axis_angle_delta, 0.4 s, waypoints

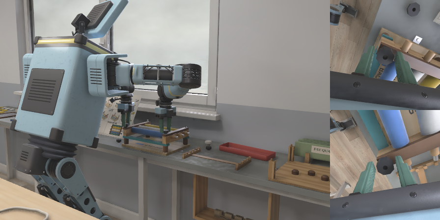R 386 -286 894, 0 1 -100, 98 -20 0, 39. L 384 -8 892, -1 2 -100, 98 20 -1, 39. Base. Camera -989 -1291 1274, 80 58 -16, 59 -81 1

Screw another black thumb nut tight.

right position: 0.2 -0.1 -0.1; rotation: -0.01 0.00 1.00 42.0
left position: 0.1 -0.1 0.0; rotation: 0.01 -0.02 1.00 41.9
base: 0.0 0.0 0.0
